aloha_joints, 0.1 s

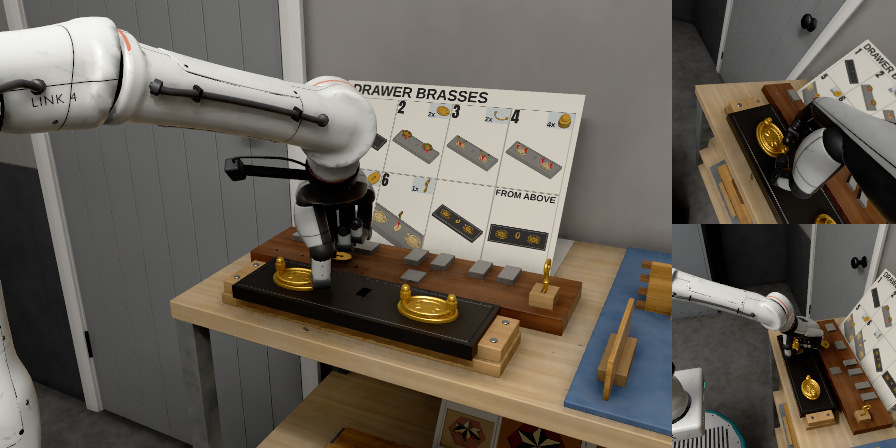R joints 13 -5 113 19 57 -77, 563 -1 51, 0 0 -100, 85 53 0, 8, tips 24 46 154, 26 88 157, 9 62 105, -14 59 92, -31 57 83. Torso joints 308. Base. Camera -158 -458 471, 80 47 -37, 50 -87 -3
[0.222, -0.085, 1.974, 0.327, 1.000, -1.351, 0.06, 0.024, 0.046, 0.154, 0.026, 0.088, 0.157, 0.009, 0.062, 0.105, -0.014, 0.059, 0.092, -0.031, 0.057, 0.083, 0.308, 0.000, 0.000, 0.000]

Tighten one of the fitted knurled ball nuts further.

[0.222, -0.084, 1.974, 0.327, 1.000, -1.352, 0.06, 0.024, 0.045, 0.154, 0.026, 0.088, 0.157, 0.009, 0.062, 0.105, -0.014, 0.057, 0.093, -0.030, 0.056, 0.084, 0.308, 0.000, 0.000, 0.000]
